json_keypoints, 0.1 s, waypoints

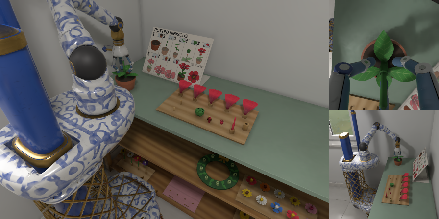R 452 243 117, 0 -1 -100, 99 -16 0, 47, tips 0 -28 147, 24 14 146, -34 20 146. Camera -336 -548 669, 67 43 -61, 54 -84 0
{"arm": {"points": [452.3, 244.9, 236.6, 419.2, 248.7, 116.5, 485.7, 238.1, 116.8], "thumb": [0.0, -28.0, 147.0], "index": [24.1, 13.9, 146.4], "middle": [-34.0, 19.5, 146.4]}}

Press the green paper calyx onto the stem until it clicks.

{"arm": {"points": [452.7, 243.8, 276.2, 421.7, 247.3, 156.1, 484.2, 237.3, 156.3], "thumb": [0.0, -28.2, 147.0], "index": [23.5, 14.0, 146.5], "middle": [-27.6, 16.3, 146.4]}}
